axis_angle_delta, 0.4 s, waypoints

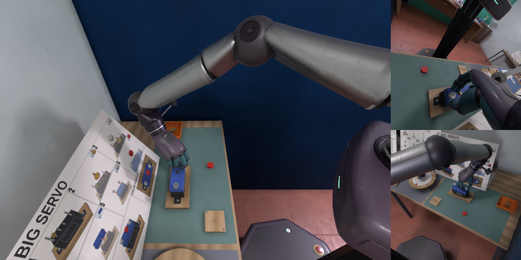R 553 123 97, -1 1 -100, -100 5 1, 23, tips 16 28 125, 24 66 125, 6 66 126, -10 40 66, -21 39 60. Base. Camera 257 384 616, 46 -57 -69, -79 -61 -3

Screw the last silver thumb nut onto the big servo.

position: 0.0 0.0 -0.5; rotation: -0.29 0.27 0.92 0.9; gripper: 1.9; thumb: -0.1 0.4 0.0; index: 0.0 -0.2 0.0; middle: 0.0 -0.4 0.0; little: -0.1 0.0 0.0
base: 0.0 0.0 0.0
